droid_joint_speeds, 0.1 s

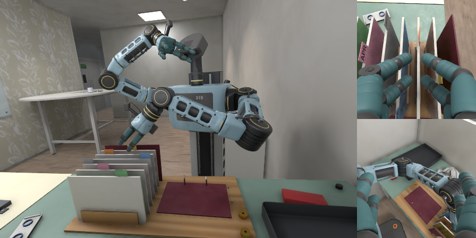R joints 121 39 -43 121 -69 80 -52, 258 0 522, 42 76 -49, 89 -44 9, 112, tips 19 -66 131, 19 66 131, -19 66 131, -19 -66 131. L joints 73 14 -62 101 -109 73 -82, 463 -130 213, 22 -64 -73, -95 -33 0, 12, tips 19 14 131, 19 -14 131, -19 -14 131, -19 14 131. Torso joints 626. Base. Camera 896 298 438, -87 -43 -24, -43 90 -6

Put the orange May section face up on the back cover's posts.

[0.00, 0.00, 0.00, 0.00, 0.00, 0.00, 0.00, 0.00, 0.000, 0.000, 0.000, 0.000, 0.000, 0.000, 0.000, 0.000, 0.000, 0.000, 0.000, 0.000, 0.00, -0.09, -0.05, -0.12, -0.04, -0.06, -0.02, 0.89, 0.000, 0.000, 0.000, 0.000, 0.000, 0.000, 0.000, 0.000, 0.000, 0.000, 0.000, 0.000, 0.000, 0.000, 0.000, 0.00]
